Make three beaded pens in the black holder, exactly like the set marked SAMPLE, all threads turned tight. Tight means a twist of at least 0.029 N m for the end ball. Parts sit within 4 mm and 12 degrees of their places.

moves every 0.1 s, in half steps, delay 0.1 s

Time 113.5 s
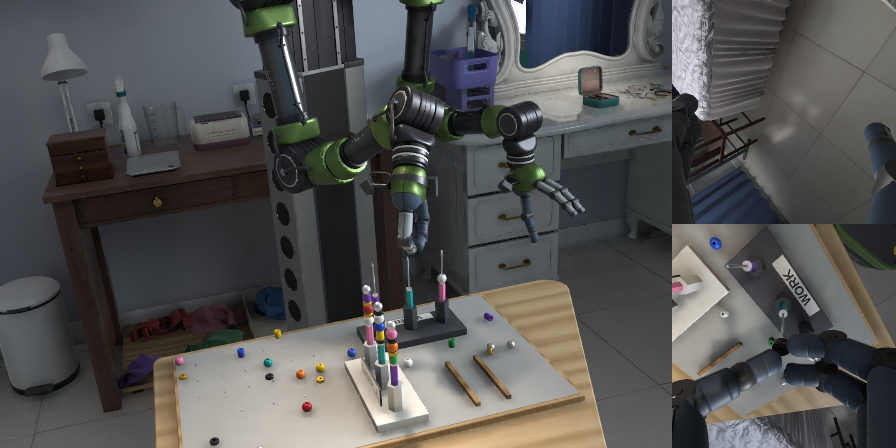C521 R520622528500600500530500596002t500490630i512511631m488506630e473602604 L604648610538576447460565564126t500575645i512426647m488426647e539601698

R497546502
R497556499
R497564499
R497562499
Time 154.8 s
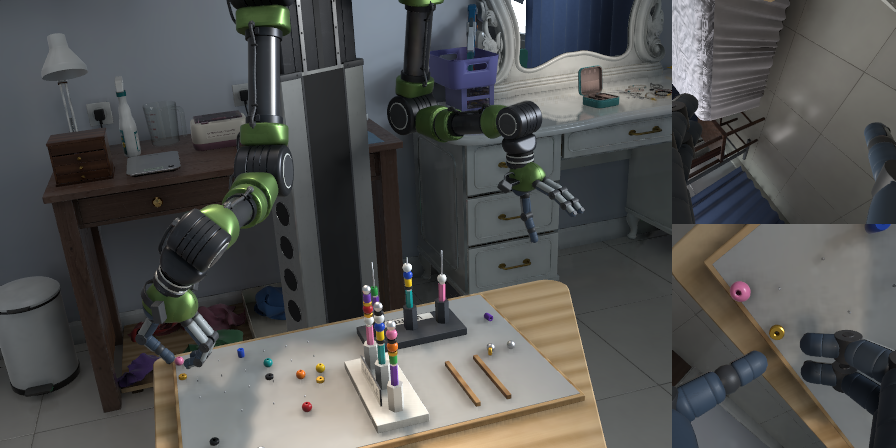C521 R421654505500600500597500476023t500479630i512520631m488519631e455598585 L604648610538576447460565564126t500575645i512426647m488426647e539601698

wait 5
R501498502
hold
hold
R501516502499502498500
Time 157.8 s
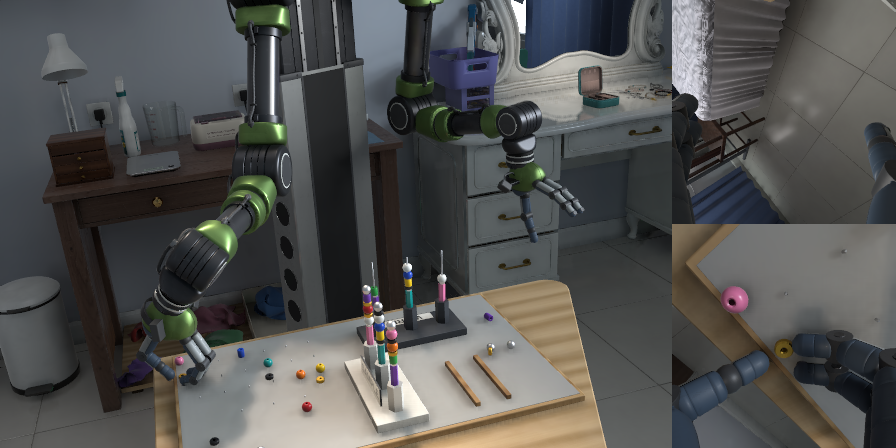C521 R419662505500600500596500473015t500480630i512513631m488512631e454597585 L604648610538576447460565564126t500575645i512426647m488426647e539601698

Ri500495500m500495500
Ri500495500m500495500
Ri500495500m500495500
Rt500502499i500499499m500499499
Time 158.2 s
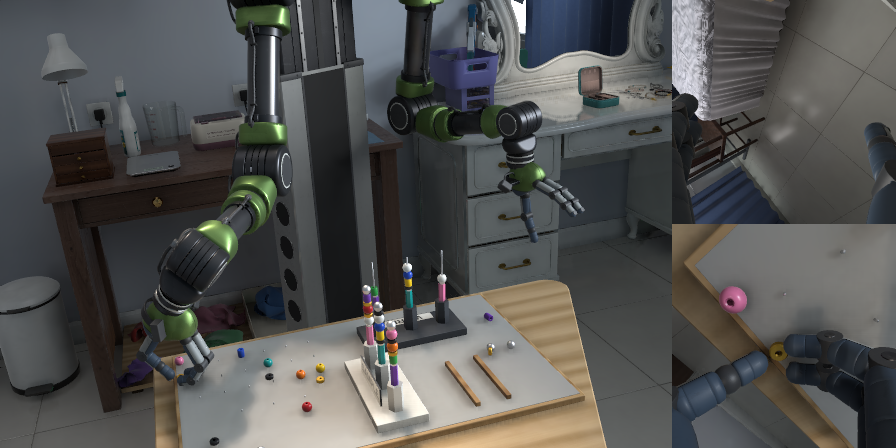C521 R420662505500600500596500473010t500480630i512507631m488507631e454597585 L604648610538576447460565564126t500575645i512426647m488426647e539601698

Rt500504498i500499498m500499498
hold
Rt500505498i500499499m500499499
hold
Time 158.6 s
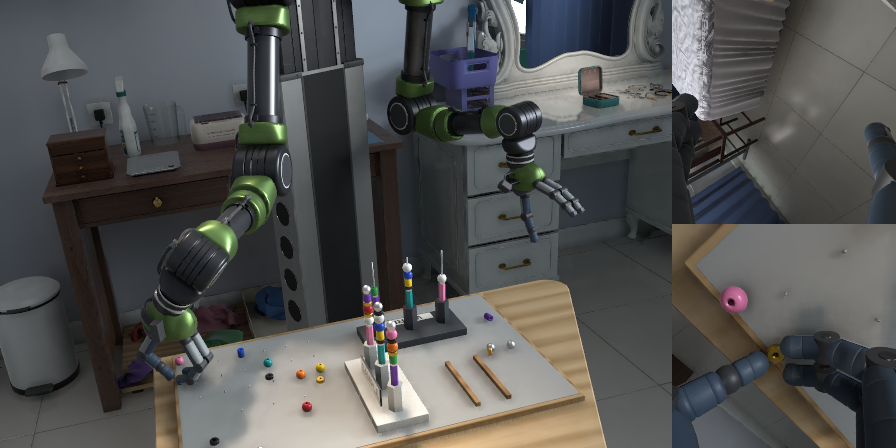C521 R419662505500600500596500473008t500481629i512506629m488506629e454597585 L604648610538576447460565564126t500575645i512426647m488426647e539601698

hold
R501490502
R503484501
R504482502
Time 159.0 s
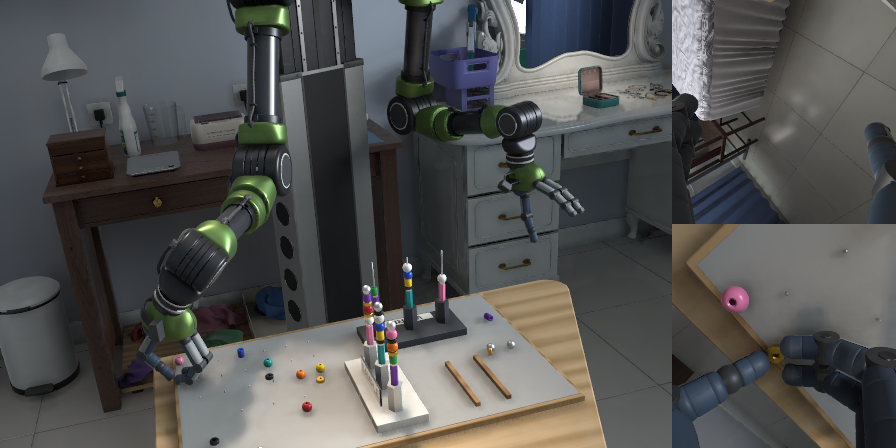C521 R419661505500600500596499473005t500484628i512506629m488505629e454597585 L604648610538576447460565564126t500575645i512426647m488426647e539601698

Ri500499500m500499500
R499494503t500501502i500498502m500499502
Rt500503502
Ri500499501m500499501
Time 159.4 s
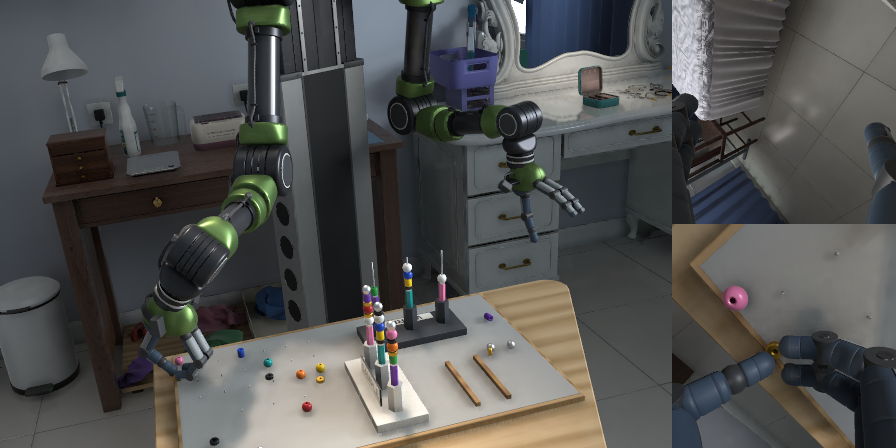C521 R420660505500600500596500473003t500485629i512505630m488505630e454597585 L604648610538576447460565564126t500575645i512426647m488426647e539601698

Rt500505500
Rt500498500i500510500m500510500
Rt500492500i500515500m500515500
Rt500491500m500514500
hold
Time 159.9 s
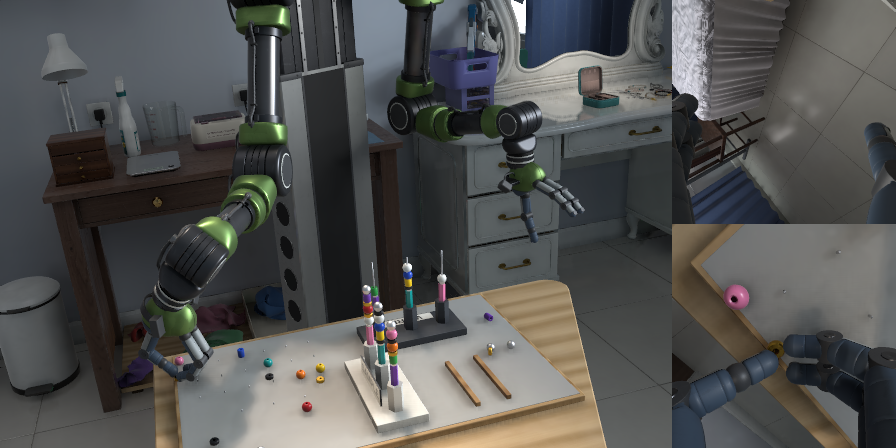C521 R420660505500600500596500473013t500483630i512514631m488514631e454597585 L604648610538576447460565564126t500575645i512426647m488426647e539601698

hold
hold
R501494502
R499486503
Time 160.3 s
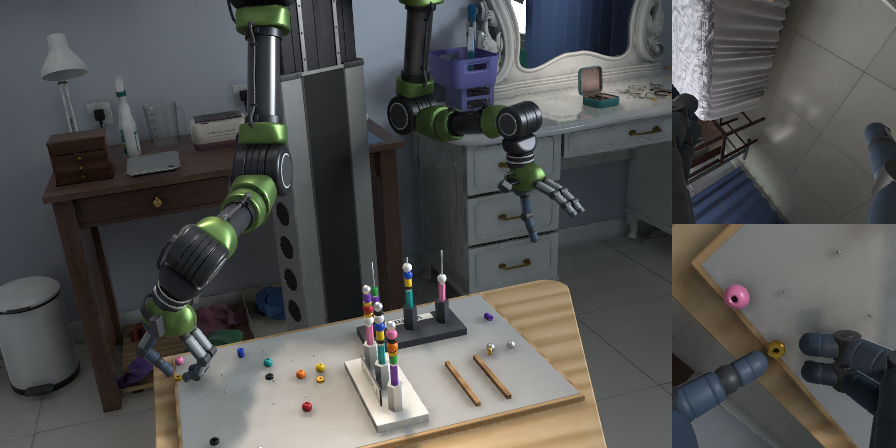C521 R420660505500600500596500473023t500479630i512519631m488519631e454597585 L604648610538576447460565564126t500575645i512426647m488426647e539601698

R499476503
R498470504
R498472504
R499480503
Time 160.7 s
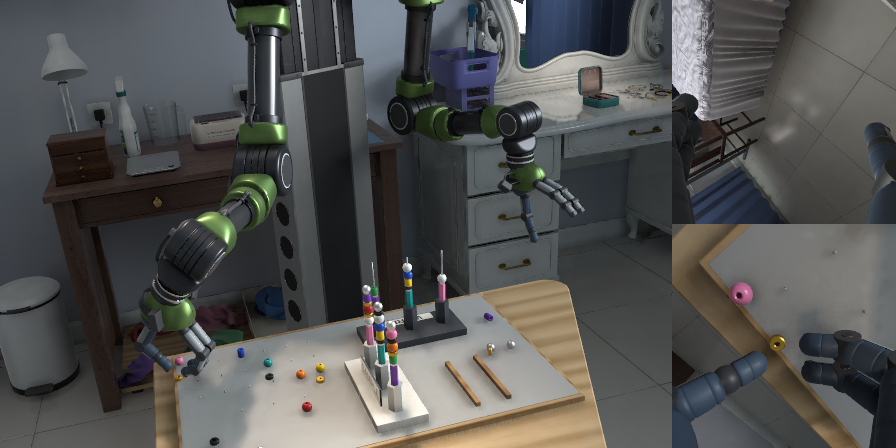C521 R419656505500600500596500473023t500479630i512519631m488519631e454597585 L604648610538576447460565564126t500575645i512426647m488426647e539601698

hold
hold
hold
hold
R496508500
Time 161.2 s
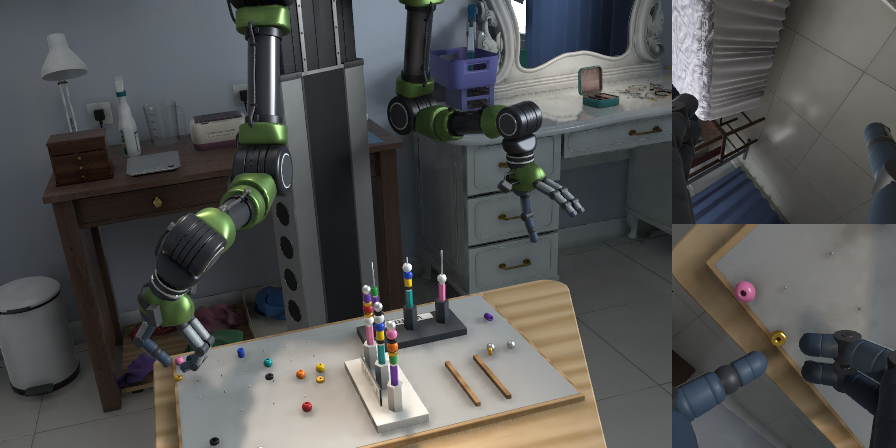C521 R419655505500600500596500473023t500479630i512519631m488519631e454597585 L604648610538576447460565564126t500575645i512426647m488426647e539601698

R492520498
R491530496
R494532497
R497526499
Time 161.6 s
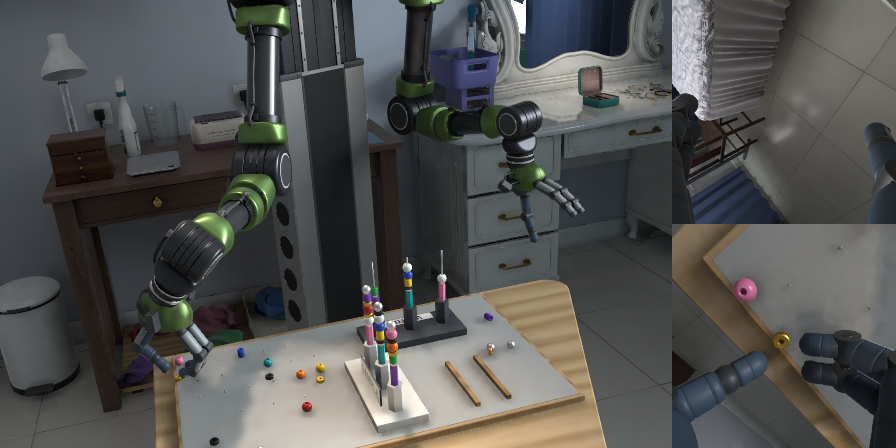C521 R418659505500600500596500473023t500479630i512519631m488519631e454597584 L604648610538576447460565564126t500575645i512426647m488426647e539601698

R498518501
R499510503
hold
hold
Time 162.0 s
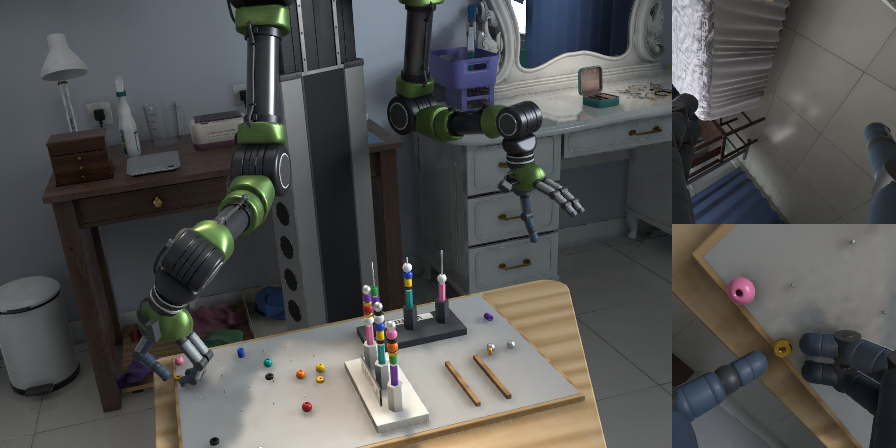C521 R418661505500600500596500473023t500479629i512519631m488519631e454597584 L604648610538576447460565564126t500575645i512426647m488426647e539601698

R501500502
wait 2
Rt500504500i500496500m500496500
Rt500505500i500495500m500495500
Rt500505500i500495500m500495500
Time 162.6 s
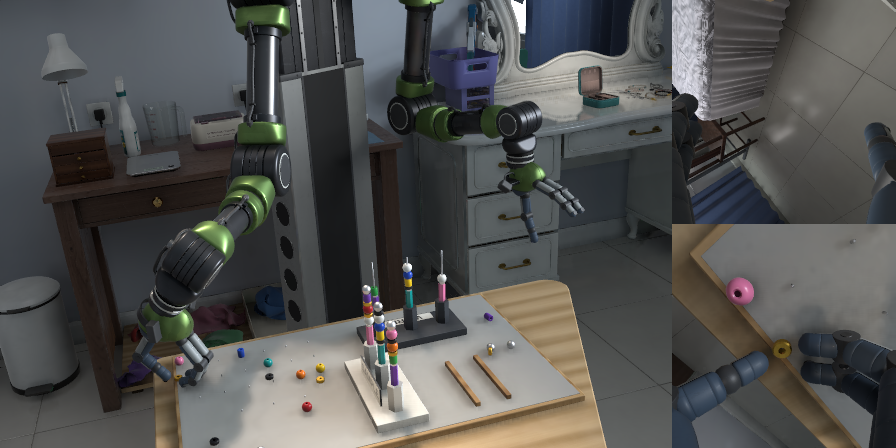C521 R418662505500600500596500473017t500482630i512517631m488517631e454597584 L604648610538576447460565564126t500575645i512426647m488426647e539601698

Rt500505500i500495500m500495500
Rt500505500i500495500m500495500
Rt500505500i500495500m500495500
Rt500505500i500495500m500495500
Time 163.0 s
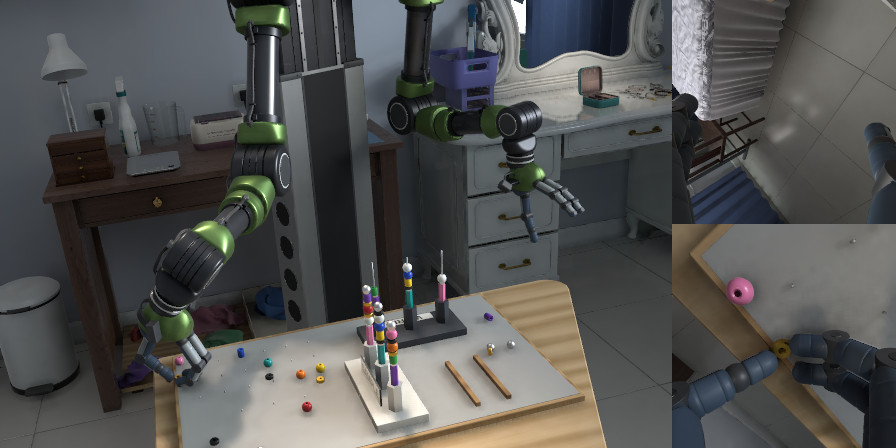C521 R418662505500600500596500473007t500487630i512512631m488512631e454597584 L604648610538576447460565564126t500575645i512426647m488426647e539601698

Rt500500499i500500499m500495500
Rt500499500i500500499m500495500
Rt500502499i500498498m500500499
Rt500505499i500496499m500500499
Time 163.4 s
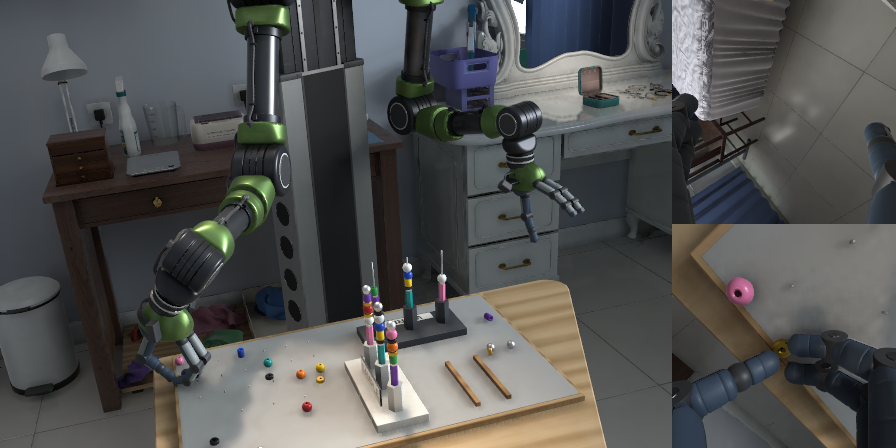C521 R418662505500600500596500473003t500488629i512511631m488506631e454597584 L604648610538576447460565564126t500575645i512426647m488426647e539601698

Rt500505498m500500499
R499496503
R499492503i500495498m500499499
R501486502
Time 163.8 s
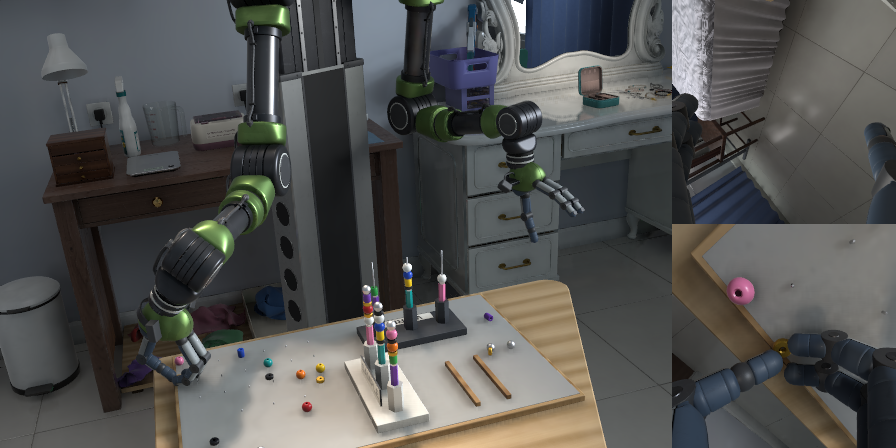C521 R418661505500600500596500473001t500490629i512512632m488507630e454597584 L604648610538576447460565564126t500575645i512426647m488426647e539601698

R501484502i500494497
hold
hold
hold
